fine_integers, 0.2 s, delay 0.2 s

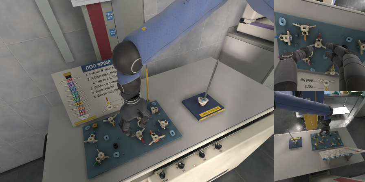R 594 73 83, 0 -1 -100, -6 100 -1, 38, tips 0 -31 177, 15 29 178, -15 29 178. Base. Camera 264 183 616, 69 -27 -67, -44 -89 -9
59421,7290,8271,947,-31374,81,3783,0,-3101,17662,1517,2934,17816,-1517,2930,17807,0,0,0

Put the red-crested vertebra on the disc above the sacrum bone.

59497,6703,7065,-4842,-31030,17,3811,0,-3080,17616,1517,2972,17774,-1517,2976,17761,2,6,0
